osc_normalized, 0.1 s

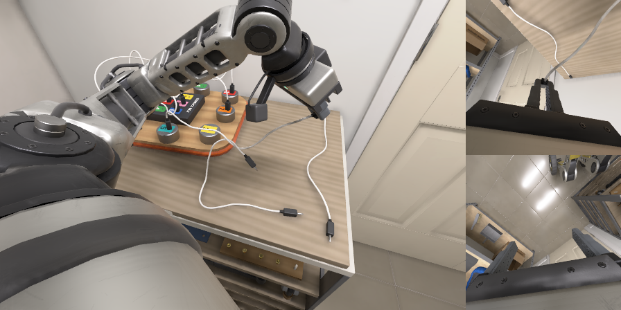R 343 -381 292, 0 0 -100, 0 100 0, 110. L 439 216 214, 64 -17 -75, 26 97 0, 12. Base. Head 49 44. Camera 94 62 424, 48 55 -69, 75 -66 0

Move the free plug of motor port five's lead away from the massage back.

[0.000, 0.000, 0.000, 0.000, 0.000, 0.000, -1.00, 0.007, 0.000, -0.115, -0.004, -0.004, -0.020, 1.00, 0.000, 0.000, 0.000, 0.000, 0.000]
